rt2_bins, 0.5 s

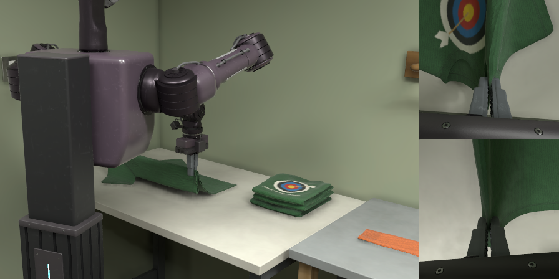R 459 -101 878, 0 0 -100, 94 -34 0, 4. L 605 295 879, 1 0 -100, -94 34 -1, 4. Base. Camera -1099 -752 1422, 91 34 -25, 36 -93 2

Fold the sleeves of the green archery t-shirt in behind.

0 132 127 138 128 128 128 246 132 126 138 128 128 128 249 128 128 128
